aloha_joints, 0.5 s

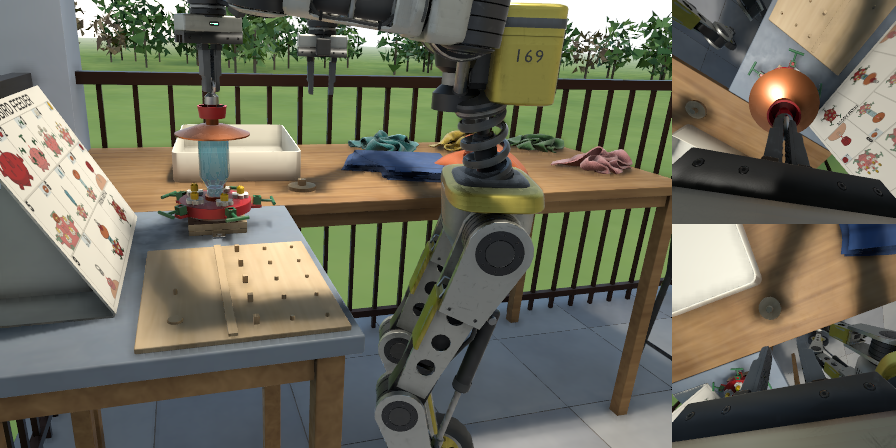R joints 120 66 -110 131 -76 88 -40, 323 -240 1049, 0 0 -100, -98 -21 0, 36. L joints 96 18 -83 79 -86 100 -166, 490 56 1074, 0 0 -100, 74 67 0, 5. Torso joints 445. Base. Camera 157 1058 1163, 9 -94 -32, -99 -10 3
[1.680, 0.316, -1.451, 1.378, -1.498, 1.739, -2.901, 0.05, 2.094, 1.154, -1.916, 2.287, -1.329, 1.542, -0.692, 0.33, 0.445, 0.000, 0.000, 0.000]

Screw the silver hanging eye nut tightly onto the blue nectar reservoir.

[1.681, 0.316, -1.453, 1.378, -1.497, 1.738, -2.780, 0.41, 2.094, 1.154, -1.916, 2.287, -1.329, 1.542, -0.692, 0.33, 0.445, 0.000, 0.000, 0.000]
